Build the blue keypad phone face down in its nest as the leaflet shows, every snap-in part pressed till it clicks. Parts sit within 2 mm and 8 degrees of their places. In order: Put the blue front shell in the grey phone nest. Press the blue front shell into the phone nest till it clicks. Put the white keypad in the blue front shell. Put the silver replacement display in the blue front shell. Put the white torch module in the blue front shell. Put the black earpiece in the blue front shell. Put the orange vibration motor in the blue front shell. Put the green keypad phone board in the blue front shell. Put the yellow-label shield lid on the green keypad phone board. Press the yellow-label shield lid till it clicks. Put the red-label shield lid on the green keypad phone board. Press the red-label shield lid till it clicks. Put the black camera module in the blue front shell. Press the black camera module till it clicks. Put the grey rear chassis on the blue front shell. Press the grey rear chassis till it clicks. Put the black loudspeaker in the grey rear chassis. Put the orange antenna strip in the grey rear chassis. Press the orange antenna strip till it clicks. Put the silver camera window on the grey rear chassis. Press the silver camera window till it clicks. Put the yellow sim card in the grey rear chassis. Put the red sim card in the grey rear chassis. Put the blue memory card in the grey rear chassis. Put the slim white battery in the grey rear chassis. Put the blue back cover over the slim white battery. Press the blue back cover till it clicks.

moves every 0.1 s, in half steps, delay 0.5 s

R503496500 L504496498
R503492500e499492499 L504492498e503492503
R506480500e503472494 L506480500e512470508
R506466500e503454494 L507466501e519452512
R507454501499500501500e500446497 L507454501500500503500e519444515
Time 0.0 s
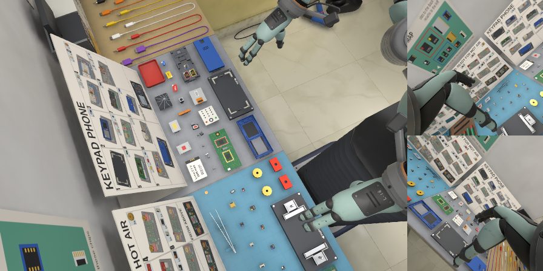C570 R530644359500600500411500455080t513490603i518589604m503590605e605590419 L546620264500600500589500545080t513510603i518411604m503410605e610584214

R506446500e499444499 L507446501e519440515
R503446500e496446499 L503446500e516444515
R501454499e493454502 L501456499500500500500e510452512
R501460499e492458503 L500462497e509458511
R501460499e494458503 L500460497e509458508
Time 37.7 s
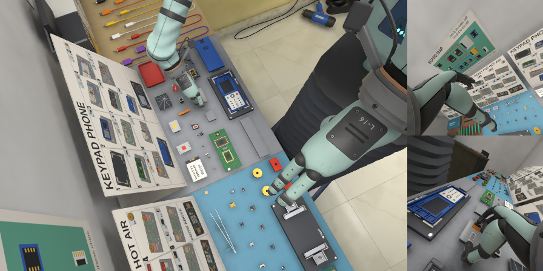C570 R489698358528595512539500408029t513511591i513569591m505537559e501613418 L525584273500600500572500570080t513510603i518411604m503410605e610541256

R503478500
R507470501
R513468504
R524476509
R537484512
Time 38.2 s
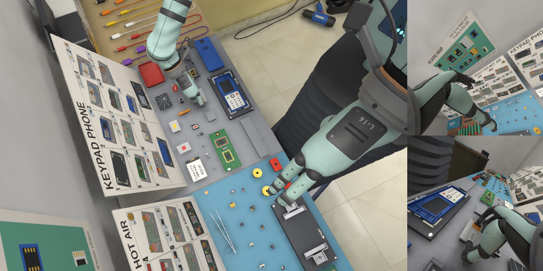C570 R489698358528595512539500408028t513512591i513569591m505537556e501613418 L525584274500600500572500570080t513510603i518411604m503410605e610541256

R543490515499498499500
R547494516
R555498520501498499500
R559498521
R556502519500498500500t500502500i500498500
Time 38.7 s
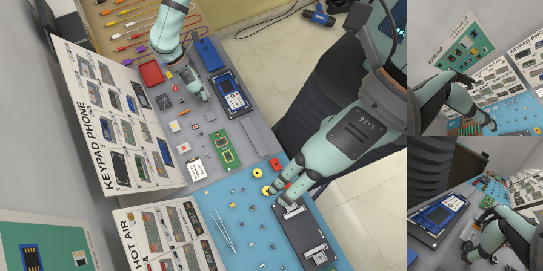C570 R493692359528595512539500408028t513512591i513569591m505537556e501608422 L525584273500600500572500570080t513510603i518411604m503410605e610541256

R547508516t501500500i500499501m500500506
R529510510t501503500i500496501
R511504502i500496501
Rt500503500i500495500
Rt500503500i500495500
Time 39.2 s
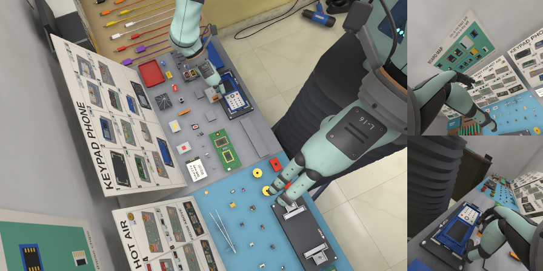C570 R507692364528595513540500408023t513514590i514564591m505537556e504603429 L525584274500600500572500570080t513510603i518411604m503410605e610541256

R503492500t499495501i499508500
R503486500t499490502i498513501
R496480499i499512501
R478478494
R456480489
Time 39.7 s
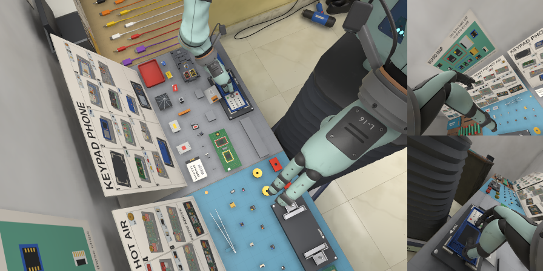C570 R512694366528595513541500409017t514517590i514559592m505537562e505603430 L525584274500600500572500570080t513510603i518411604m503410605e610541256

R433482485t500499500
R427486482
R444490484
R467492492
R487494496
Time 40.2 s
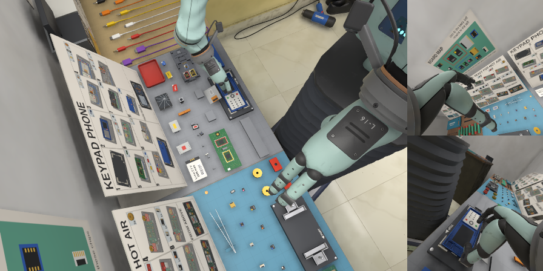C570 R508690365528595513541500409032t513508592i513571593m505537562e505602430 L525584274500600500572500570080t513510603i518411604m503410605e610541256

hold
hold
R504496501
R504500498503500497500
R508508494505500488500
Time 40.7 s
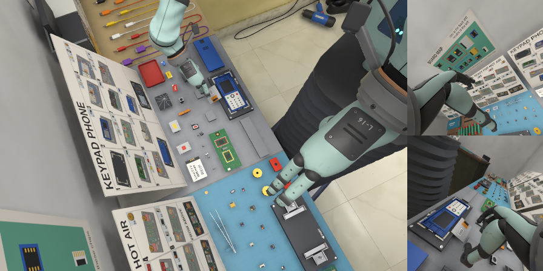C570 R493688361529595513541500409033t513508592i513571593m505537562e502605425 L525584273500600500572500570080t513510603i518411604m503410605e610541256

R514520491510498480500
R519530485514496470500
R519532485515498468500
R516524488513498477500
R512512492506498487500e502532474
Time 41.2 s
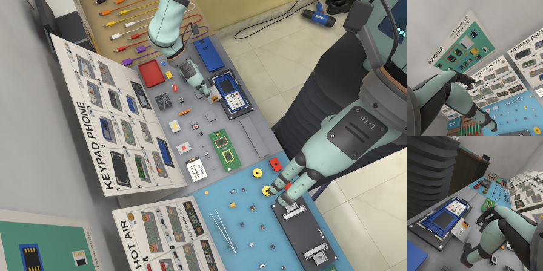C570 R494689361532594514541500409033t513508592i513571593m505537562e502607423 L525584274500600500572500570080t513510603i518411604m503410605e610541256

R507502498503500494500
R504498501
hold
hold
R514500505
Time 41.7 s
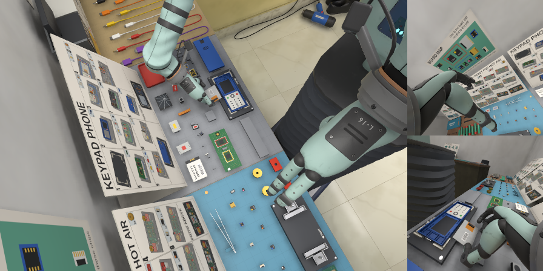C570 R498696358552582525543500410033t513508592i513571593m505537562e500617413 L525584273500600500572500570080t513510603i518411604m503410605e610541256

R523504510e511512518
R517504508e512518514
R509504502e509516502
R503502500e506514497
R503502500e504514498
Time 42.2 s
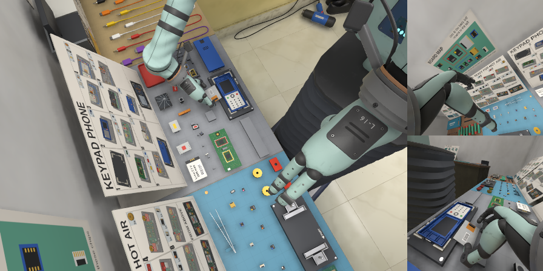C570 R499696358553581525543500410033t513508592i513571593m505537562e500619412 L525584274500600500572500570080t513510603i518411604m503410605e610541256

hold
hold
hold
Rt500503499i500497499
Rt500505498i500495498
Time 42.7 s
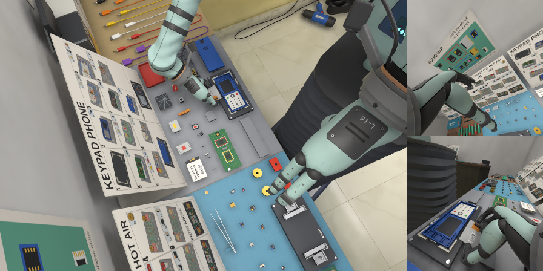C570 R501698359554581525543500410033t513508592i513571593m505537562e503622415 L525584274500600500572500570080t513510603i518411604m503410605e610541256

Ri500495499
Rt500501500i500499500
Rt500502499i501495499
Rt500503499i501494499m500500497
hold
hold
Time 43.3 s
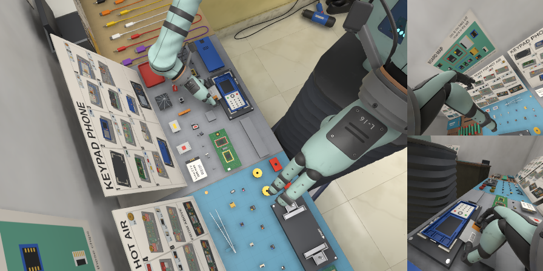C570 R501698359553581525543500410029t513511591i513568591m505537562e503623415 L525584274500600500572500570080t513510603i518411604m503410605e610541256

R503490500m500500497
R503480500
R507474501500498503500
R510472504499500504500
R517476510496502510500
R528482517492502517500
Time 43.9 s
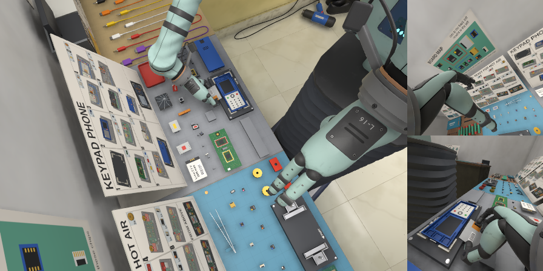C570 R501698359553581525543500410029t514511591i513568592m505537559e503623415 L525584274500600500572500570080t513510603i518411604m503410605e610541256

R536488520488500522500
R538494521488500522500
R536502520488502522500
R533508517490502520500
R525512512492500515500
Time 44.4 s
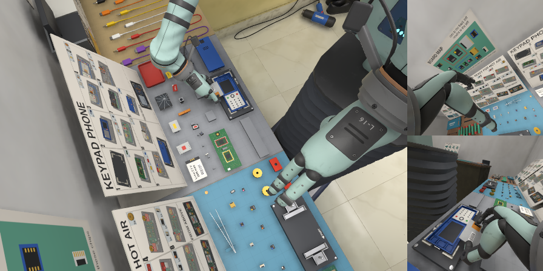C570 R503693360550583524542501409029t514511591i513568592m505537557e503618420 L525584273500600500572500570080t513510603i518411604m503410605e610541256

R513512506496500507500
R506506503
R503500500
hold
hold
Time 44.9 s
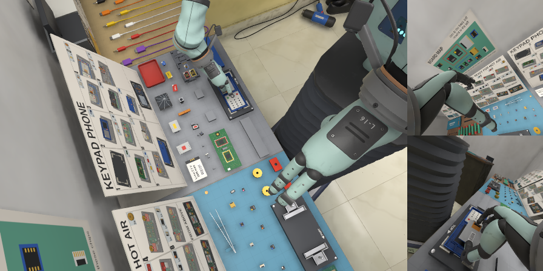C570 R511693365531594515541501409028t514511591i513568592m505537557e508610433 L525584274500600500572500570080t513510603i518411604m503410605e610541256

R501498499501498493500
R500500500501498484500
R500502500501498487500
R501502499t499502500i501496499m500500499
R503500500t499501500i500498500
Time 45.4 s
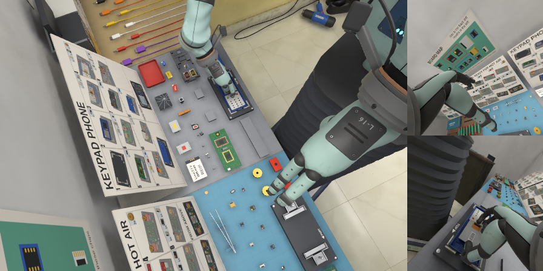C570 R513695366528595513541500409029t514511591i513569592m505537557e509610434 L525584273500600500572500570080t513510603i518411604m503410605e610541256

Rt500499500i500501501m500500501
Ri500502502m500500501
Rt500498500i500503503
Rt500497502i500503504
Rt502496502
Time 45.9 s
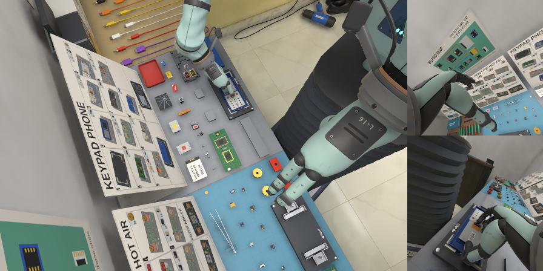C570 R512696366536592514542497410029t514511591i513568592m505537556e509614432 L525584273500600500572500570080t513510603i518411604m503410605e610541256

Rt501497502i500503503
R503500500501500501500t500497501i499504503
R499496499
R494492497t499500500i499505502
R491490495i499505501
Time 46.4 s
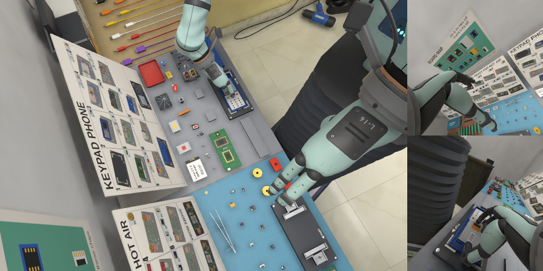C570 R512696366535592514542497409031t514509592i513570595m505537557e509613432 L525584274500600500572500570080t513510603i518411604m503410605e610541256

R490490493t500500501i500502499
R493492496t499499501i500498497m500500503
Rm500500504
Rm500500504
Ri500500499
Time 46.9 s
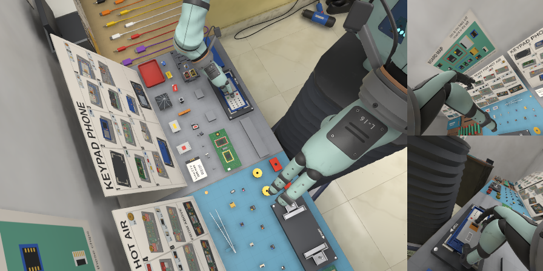C570 R511695365535593514542498409036t514506593i513574598m505537557e509613432 L525584274500600500572500570080t513510603i518411604m503410605e609541256

R503494500
R503488500m500500501
R503480500
R503478500
R503482500
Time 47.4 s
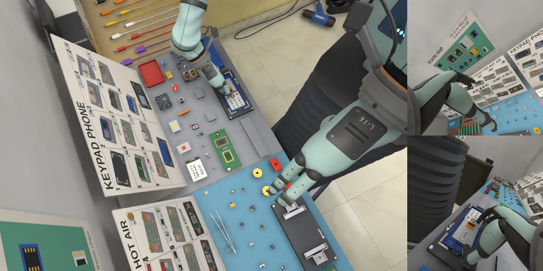C570 R510694365535593514542498409036t513506594i513573596m505537561e508613431 L525584274500600500572500570080t513510603i518411604m503410605e610541256

R503488500
hold
R503496500
hold
hold
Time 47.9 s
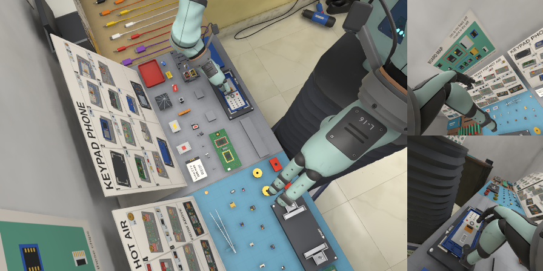C570 R510691365535593514542498409036t513506594i513573595m505537562e508610432 L525584273500600500572500570080t513510603i518411604m503410605e610541256

Rt513508502i500507501m500500505
Rt534524501i502521502m499509526
Rt544543490i505534496m498545542
Rt533557476i506534489m499582523
Rt505559467i507522488m500581495
Rt489542475i505511492
Rt486522485i503506495m500510493
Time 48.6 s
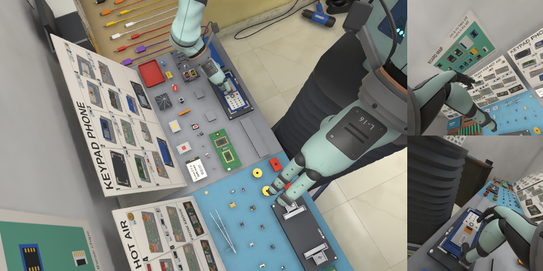C570 R510690365535593514542498409035t520509596i513577596m505536566e508609432 L525584274500600500572500570080t513510603i518411604m503410605e610541256

Rt492504499i499495505m500494504
Rt496490508i493469520m499462516
Rt491476512i492441523m500427500
Rt481467508i496437513m502425469
Rt473463499i500452501m502455460
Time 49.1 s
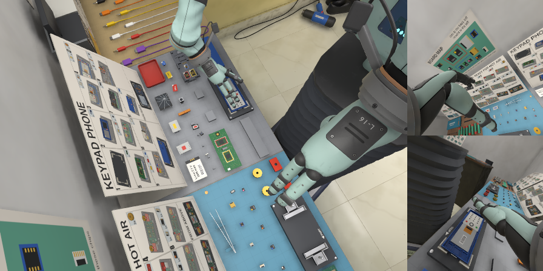C570 R510690365535593514542498409026t555583564i521617585m504626589e508609432 L525584274500600500572500570080t513510603i518411604m503410605e610541256

Rt480475495m502486471
Rt487485495i500491498
Rt495495497i500496499m500499496
R504496498499500501500t497498498i500499500
R508498494489498506500t499499499i500498499
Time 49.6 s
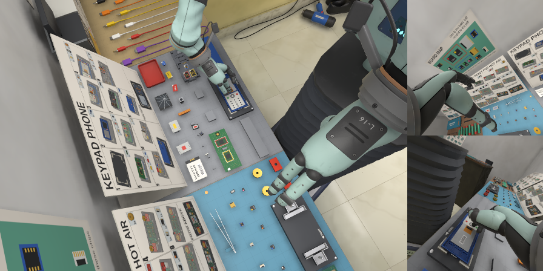C570 R510690365535593514542498409000t535559574i514557608m504542581e508610432 L525584274500600500572500570080t513510603i518411604m503410605e610541256

R515500489478496515500t499499499
R523502486466496523500t499499499
R527502482456498528500i500501501
R525500485460500523500i500501500
R518500489474500517500
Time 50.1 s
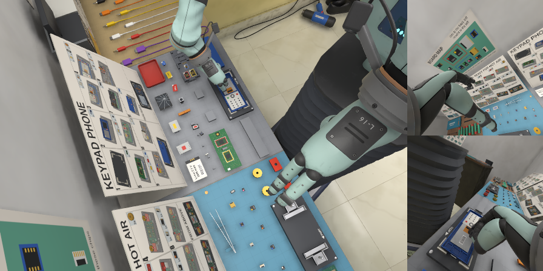C570 R510690364534593513543497410000t519538569i514542605m505537563e508609432 L525584273500600500572500570080t513510603i518411604m503410605e610541256

R510504492488500508500i500501500e512512508
R503508497496500502500e503508500
R503506500
R503504500
hold
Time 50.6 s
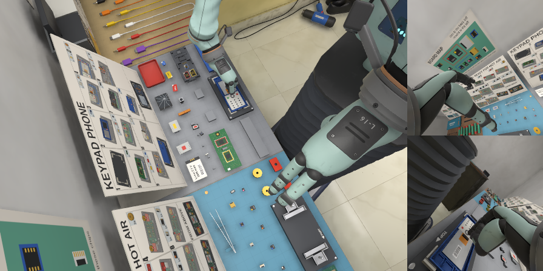C570 R514691359514597483547478415000t518537568i515539604m505537563e515612440 L525584274500600500572500570080t513510603i518411604m503410605e610541256

hold
hold
R501498501
R500498503
hold
